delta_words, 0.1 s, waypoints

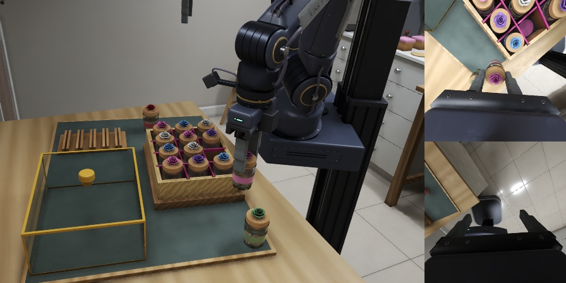R -67 260 1328, 0 100 0, 6 0 100, 110. L 92 385 630, 0 100 -1, 51 1 86, 44. Base. Camera 1384, 3 48 87, 100 -7 0

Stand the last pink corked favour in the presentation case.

R left 1 away 1 tipaway 0 L left 8 up 25 away 17 tipaway 0 close 10 B500500500
